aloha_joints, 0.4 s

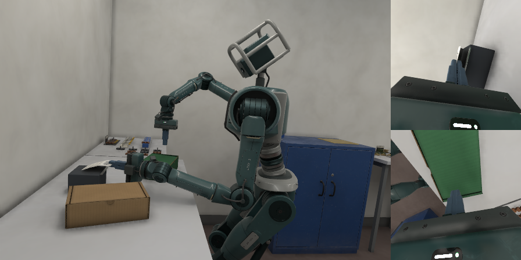R joints 119 16 -127 95 -61 62 -30, 463 -67 145, 0 0 -100, 100 4 0, 0. L joints -1 3 7 106 -140 18 -125, 567 264 103, 100 -8 1, 1 0 -100, 0. Torso joints 373. Base. Camera 89 1140 379, 18 -98 -12, -98 -19 8
[-0.009, 0.054, 0.124, 1.844, -2.442, 0.317, -2.187, 0.00, 2.069, 0.278, -2.220, 1.649, -1.071, 1.088, -0.527, 0.00, 0.373, 0.000, 0.000, 0.000]

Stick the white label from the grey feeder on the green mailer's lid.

[0.034, 0.485, -0.045, 1.859, -1.618, 0.556, -2.549, 0.00, 2.069, 0.278, -2.220, 1.649, -1.071, 1.088, -0.528, 0.00, 0.373, 0.000, 0.000, 0.000]
